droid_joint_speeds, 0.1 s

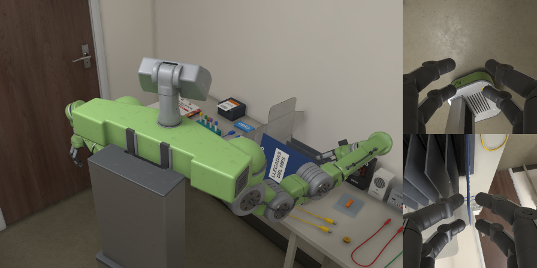R joints 27 52 29 25 115 -154 -103, 647 -284 237, 8 73 -67, -95 26 17, 12, tips 18 -14 146, 18 14 147, -18 14 146, -18 -14 147. L joints 70 -7 85 32 55 -141 138, 234 621 107, 0 0 -100, 90 -44 0, 33, tips 18 25 147, 18 -25 147, -18 -25 147, -18 25 147. Torso joints 671. Base. Camera -698 -557 1198, 71 44 -55, 54 -84 2

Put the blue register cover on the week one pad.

[-0.06, -0.05, -0.08, 0.13, -0.10, 0.11, -0.06, 0.91, 0.000, 0.000, 0.000, 0.000, 0.000, 0.000, 0.000, 0.000, 0.000, 0.000, 0.000, 0.000, 0.00, 0.00, 0.00, 0.00, 0.00, 0.00, 0.00, 0.73, 0.000, 0.000, 0.000, 0.000, 0.000, 0.000, 0.000, 0.000, 0.000, 0.000, 0.000, 0.000, 0.000, 0.000, 0.000, 0.00]
